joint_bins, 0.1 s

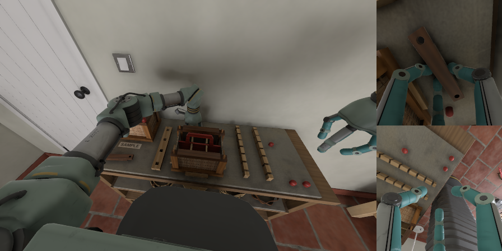R joints 126 71 -105 117 -116 126 1, 376 -377 264, 0 0 -100, -100 -2 0, 51, tips 0 -34 147, 29 17 147, -29 17 147. L joints 81 12 -90 67 -129 102 38, 585 49 30, 0 0 -100, 97 25 0, 26, tips 0 26 146, 16 -12 144, -13 -12 145. Torso joints 383. Base. Camera 106 8 569, 69 9 -72, 13 -99 0

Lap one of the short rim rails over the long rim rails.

128 128 128 128 128 128 128 93 128 128 128 128 128 128 128 128 128 130 128 128 129 129 130 128 21 128 128 128 128 128 128 127 129 128 128 128 128 128
